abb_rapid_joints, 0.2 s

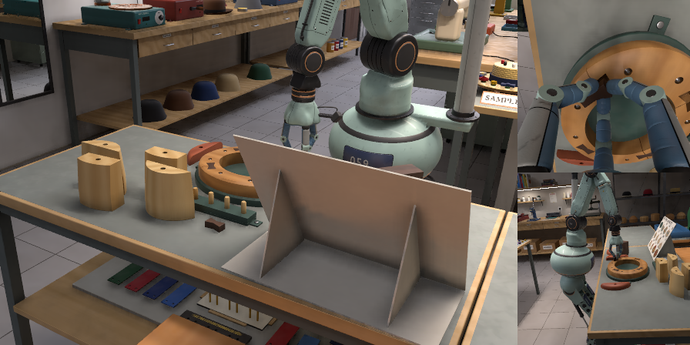R joints 24 15 142 9 17 -12, 258 -122 78, -1 0 -100, 94 -34 -1, 12, tips 0 -15 146, 11 6 145, -12 7 146. Torso joints 290. Base. Camera 1464 436 591, -80 -45 -39, -50 87 2
MoveAbsJ [23.7,15.4,142.2,8.7,16.7,-11.9], vmax, fine, tool0;
g_MoveTo 11.7;
Set_thumb [0.0,-15.5,146.1];
Set_index [11.0,5.6,145.0];
Set_middle [-12.0,6.7,146.1];
Set_torso [290.1];
Set_base [0.0,0.0,0.0];

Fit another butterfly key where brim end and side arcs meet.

MoveAbsJ [23.0,15.9,141.8,7.0,16.7,-9.6], vmax, fine, tool0;
g_MoveTo 0.4;
Set_thumb [0.0,0.4,137.5];
Set_index [-3.1,-3.3,136.0];
Set_middle [4.1,-8.1,134.1];
Set_base [0.0,-0.1,0.0];
